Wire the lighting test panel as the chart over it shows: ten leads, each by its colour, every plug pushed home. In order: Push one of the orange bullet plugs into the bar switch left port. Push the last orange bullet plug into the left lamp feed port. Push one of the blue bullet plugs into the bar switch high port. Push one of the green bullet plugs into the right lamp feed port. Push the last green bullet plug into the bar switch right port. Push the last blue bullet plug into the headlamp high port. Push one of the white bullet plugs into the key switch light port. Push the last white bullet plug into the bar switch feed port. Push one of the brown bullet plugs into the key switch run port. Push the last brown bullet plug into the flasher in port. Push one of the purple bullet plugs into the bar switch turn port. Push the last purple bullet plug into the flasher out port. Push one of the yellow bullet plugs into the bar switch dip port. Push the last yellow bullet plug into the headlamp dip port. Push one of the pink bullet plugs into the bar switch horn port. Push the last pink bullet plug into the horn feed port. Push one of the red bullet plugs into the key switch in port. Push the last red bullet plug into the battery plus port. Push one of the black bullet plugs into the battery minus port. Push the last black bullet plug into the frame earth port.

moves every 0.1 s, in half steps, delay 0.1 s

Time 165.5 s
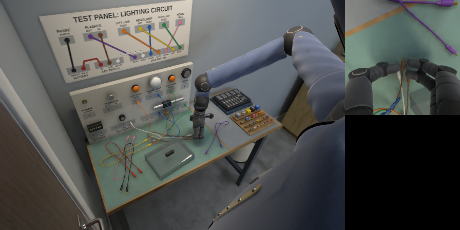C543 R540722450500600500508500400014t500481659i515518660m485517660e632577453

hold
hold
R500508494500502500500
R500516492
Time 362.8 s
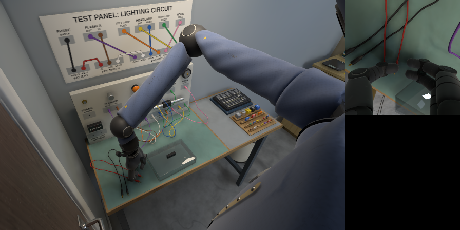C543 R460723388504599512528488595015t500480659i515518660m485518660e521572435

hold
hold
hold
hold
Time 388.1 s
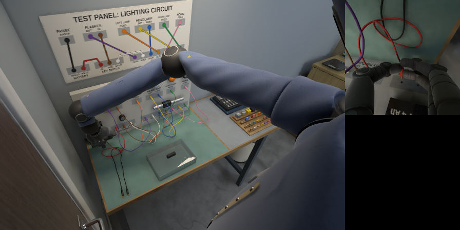C543 R408715431496589545412517457000t500488659i515504660m485511661e504588422

Rt500513491i500489493m500488493
Rt500513492m500488494
hold
hold
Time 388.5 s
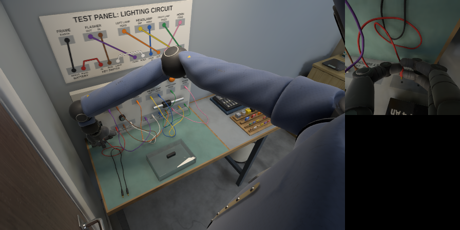C543 R408715431495589545412517456000t500487659i515504661m485511661e504588422

R494494504
R488490510
R490492510
R494498508
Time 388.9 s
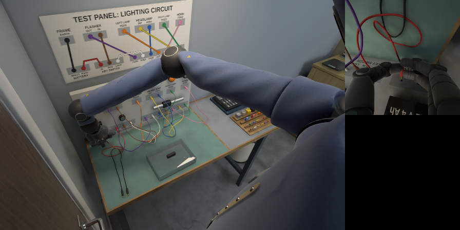C543 R407714433495589545412517456000t500487659i515504661m485511661e504587421

R496500506
R496500504
R496500504
R496498506t500516489i500488491m500486492
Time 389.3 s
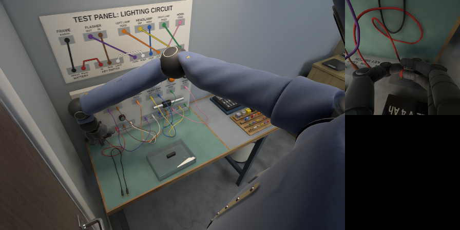C543 R406714435495589545412517456000t500487659i515504661m485511661e504588421

Rt500518487i500486490m500484491
Rt500521486i500484489m500482490
Rt500523483i500482487m500480488
Rt500525481i500480486m500479487
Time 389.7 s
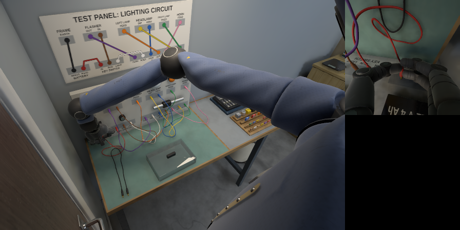C543 R406714435495589545412517456000t500488659i515504661m485511660e504588421

Rt500526480i500479485m500478486
hold
R498498502502500500500m500477486
R498494502506500502500
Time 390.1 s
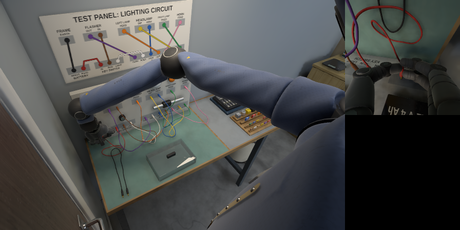C543 R406714435495589545412517456000t500488659i515503661m485511660e503588421

R498490500510500504500
R496486500514498508500
R496480500516498510500
R494476502518502510500
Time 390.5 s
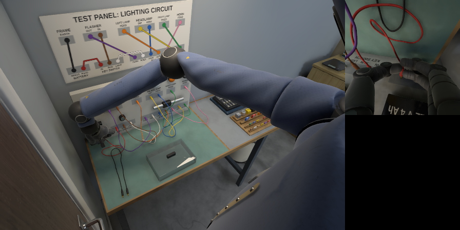C543 R406714435492586551412518457000t500488660i515503661m485511661e503588421

R492474504518506508500t500526479i500479484m500476483
R488478508512506506500
R484486510506506502500
R482492516504508500500t500527477i500480485m500481488
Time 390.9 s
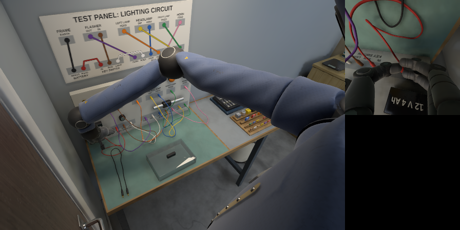C543 R405711436490579560409517462000t500488661i515503660m485499655e501587418

R482496514502508502500m500489493
R482496516502504502500t500528478i500480486
hold
hold
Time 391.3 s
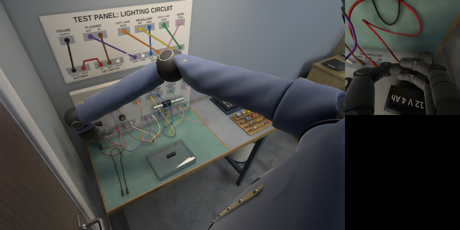C543 R405710436493579561408518466000t500488660i515502659m485498655e499589416

hold
hold
R492496506
R500498498t500527479i500481487
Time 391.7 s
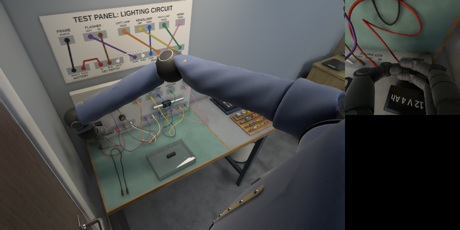C543 R405710436493578562408518466000t500488660i515503659m485498655e499589416

R500498496t500520484i500488491m500496496
Rt500505494i500503498m500509502
Rt500494498i500513500m500518504
Rt500492500i500515502m500518505
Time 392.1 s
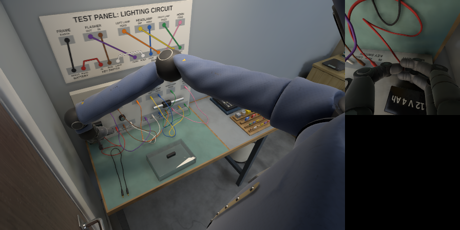C543 R405711436492578562407518466000t500487659i515507658m485506657e499588417

Rt500491500i500514503
Rt500496500i500506501
Ri500501500
R502496496t500501500
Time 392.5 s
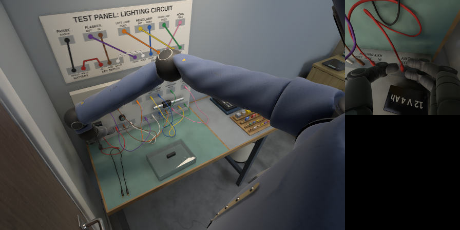C543 R405710436492578562408517466016t500480658i515519660m485517660e499588417

R502492492e496498496
R502486486i500499500e492488494
R503474474498500498500e488470492
R507462460492498496500e492452498
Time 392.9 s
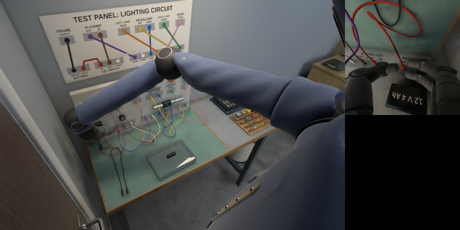C543 R405709434492578562408517466015t500481659i515518660m485518660e499586417

R519452444482490494500e521460523
R532452431472480491500e553472553
R548462423462464489500e580480570
R558476416456452487500e594488576
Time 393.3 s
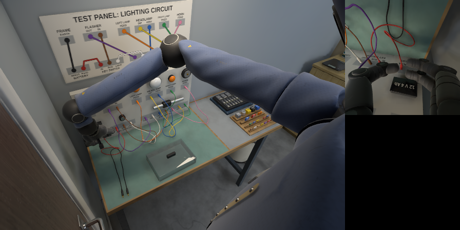C543 R412699418489590543416514448015t500481659i515518660m485518660e509575426

R560488418456442485500e588492566
R554498423464434483500
R544508433476424485500
R535510443486416488500
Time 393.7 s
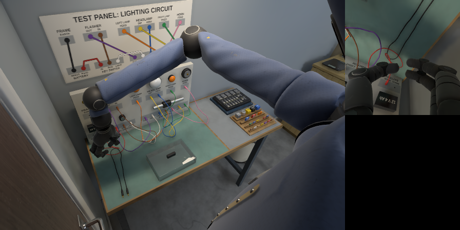C543 R423699403487598515446506416015t500481659i515518660m485518660e521574436

R535520449492412490500e520494513
R533520453496412492500e510488508
R533520453498410494500
R533522453500410494500
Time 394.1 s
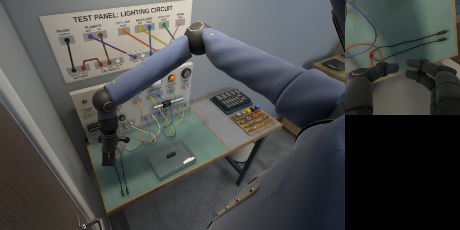C543 R431704391489599501519503402015t500481659i515518660m485518660e526571438

R531522451500412494500e484482490
R531520451502412494500
R531518451504412494500
R531520451504412494500
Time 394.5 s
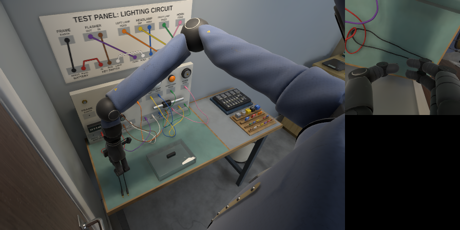C543 R438709380495600496577502436015t500481659i515518660m485518660e521566435

R533520453504410496500e463480473
R531520451504412498500e459476469
R531520453506416498500
R529522453506420498500
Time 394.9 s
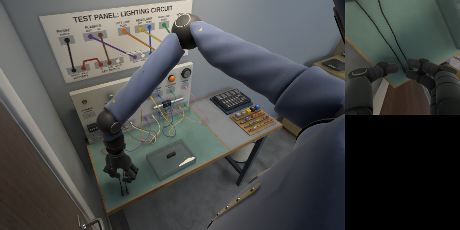C543 R446714370499600498600500499015t500481659i515518660m485518660e512561428

R523528465504438500500e473510479
R515530476502458500500e488526492
R508526488502478500500e494526498
R502518496
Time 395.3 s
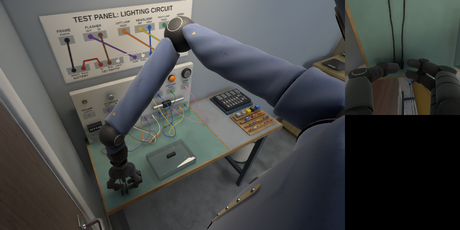C543 R449720365500600500594500533015t500481659i515518660m485518660e508563425

R500510496500498500500
hold
hold
hold
R498502512506502484500e484528486
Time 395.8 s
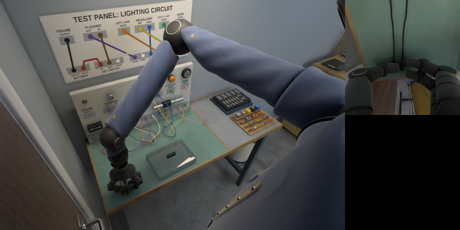C543 R449722365500600500594500535015t500481659i515518660m485518660e507565425

R499508524511502470500e461542467
R498516516509500474500
R498520506508500484500
R492514500
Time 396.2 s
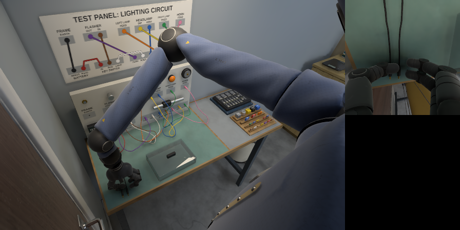C543 R450724369515599505593484534015t500481659i515518660m485518660e501571420

R486506496
R478500493
R474494491
R486484488498500506500
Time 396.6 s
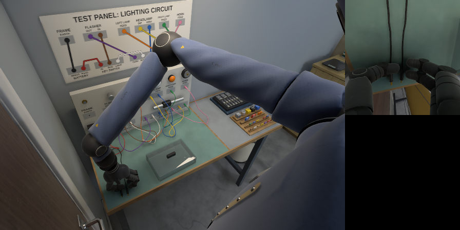C543 R447726369518598506592481533013t500482658i515518660m485518660e497573416

R508476486496500514500
R528480485493500522500
R536486481489500526500
R524490485492500518500
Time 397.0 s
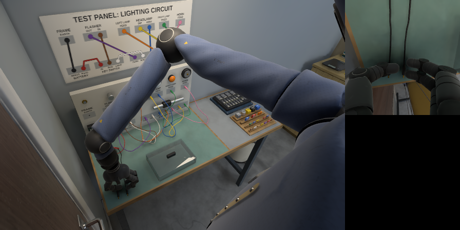C543 R447723366509600503594491534014t500481659i515518660m485518660e503570422

R508496494
hold
hold
hold
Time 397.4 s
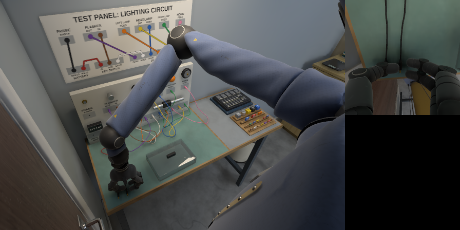C543 R450722364501600500594499534014t500481659i515518660m485518660e510571427

hold
hold
R502498498
hold
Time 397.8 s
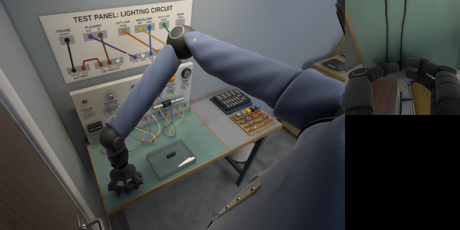C543 R450722364501600500594499534014t500481659i515518660m485518660e510571427

hold
hold
hold
R494508500500498500500
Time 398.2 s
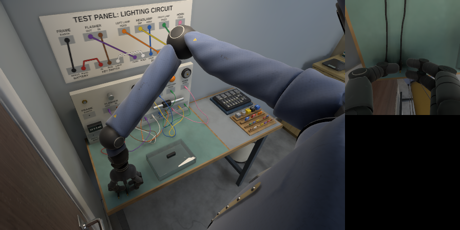C543 R450722364501600500594499534014t500481659i515518660m485518660e510571427

R490516502500496500500
R492520500
R496520498
R500516498
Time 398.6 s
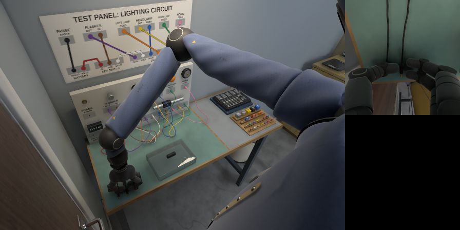C543 R449725365501600500593499536014t500481659i515518660m485518660e509573427

R500512498
hold
R502512498t500503502i500496500m500496500
Ri500495500m500495500
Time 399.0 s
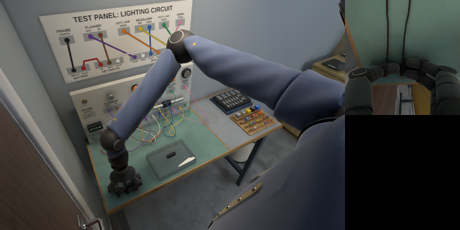C543 R448727365499600499593501536013t500482657i515518660m485518660e510575427

R502512498t500504502i500495500m500495500
Rt500504501i500495500m500495500
R504512500502500496500i500495500m500495500
Rt500503501i500495500m500495500
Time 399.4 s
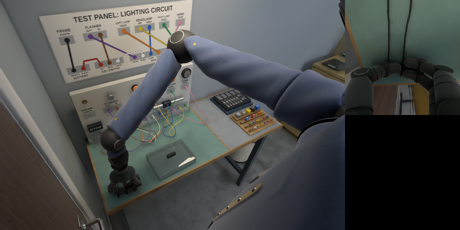C543 R448727365498600499593502536003t500487658i515512660m485512660e510575428

R504512498t500503499i500496498m500496498
Rt500514492i500489493m500488493
Rt500522485i500482488m500480488
Rt500525482i500481487m500478486
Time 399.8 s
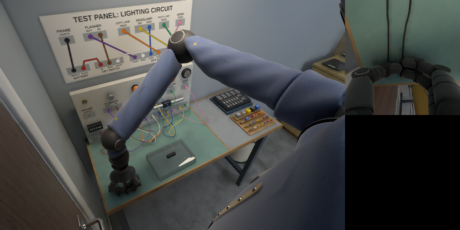C543 R448727365498600499593502536000t500487658i515508659m485511660e510575428

hold
Rt500525482i500484489m500477486
R504512498i500484489
hold
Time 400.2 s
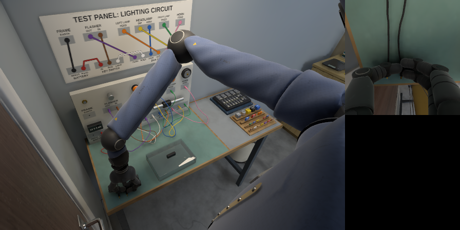C543 R448727365498600499593502536000t500488658i515505658m485511660e510575428

hold
hold
hold
hold
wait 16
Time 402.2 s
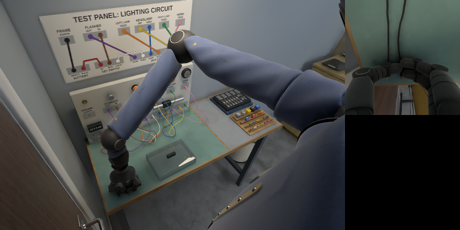C543 R448727365498600499593502536000t500488659i515504658m485511660e510575428

hold
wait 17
R504506498
R504498498e486494488
R500476498502504496500
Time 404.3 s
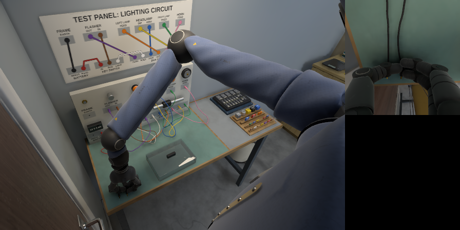C543 R448727365499600499593502536000t500488659i515504658m485511660e510575428

R496450500502512498500t500525480i500484488m500476485
R492430508502530498500
R488424516500550498500
R483426520500564498500
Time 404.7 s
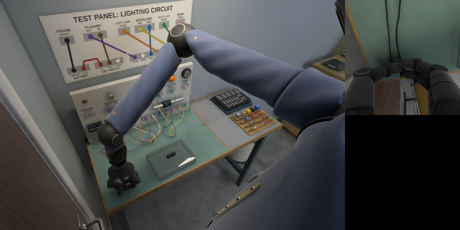C543 R448717366500600500597500524000t500488659i515504658m485511661e511568428

R479436525500572498500e520480515
R475452527498574500500
R471466529498576500500
R471482531498576500500
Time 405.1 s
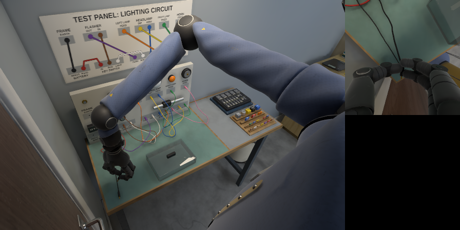C543 R442703373500600499593500464000t500488659i515504658m485511661e518565433

R467488533498574502500
R465492533498574502500e512526510
R467492533498576502500
R467492531498576502500
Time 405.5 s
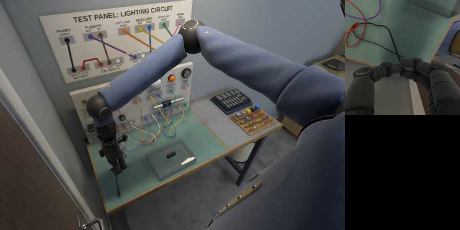C543 R436701380498600498564499423000t500488659i515504658m485511661e520569435

R465492533500576504500e506526504
R465494533500576504500e500520500
R465494531500576504500
R463498535500574508500
